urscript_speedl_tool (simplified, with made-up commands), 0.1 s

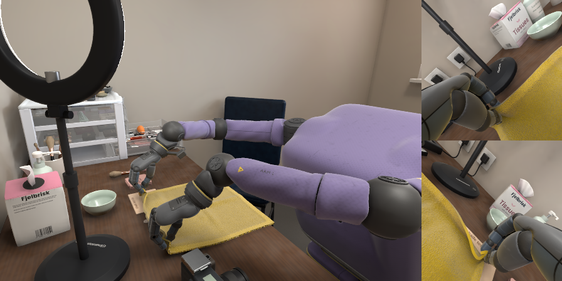R -212 382 707, -14 98 -10, -80 -17 -58, 0, tips 14 35 105, 26 43 106, 7 43 106. L -99 378 465, -17 98 -5, 92 17 35, 0, tips 16 -32 106, 26 -43 107, 7 -43 107. Camera 420, 0 30 95, 100 -1 0

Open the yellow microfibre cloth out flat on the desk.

right: speedl(in_tool([0.000, 0.000, 0.000, 0.00, 0.00, 0.00]), a=5)
right: rq_move(255)
right: set_thumb([0.000, 0.000, 0.000])
right: set_index([0.000, 0.000, 0.000])
right: set_middle([0.000, 0.000, 0.000])
left: speedl(in_tool([-0.001, -0.006, -0.003, 0.00, 0.00, 0.00]), a=5)
left: rq_move(255)
left: set_thumb([0.000, 0.000, 0.000])
left: set_index([0.000, 0.000, 0.000])
left: set_middle([0.000, 0.000, 0.000])
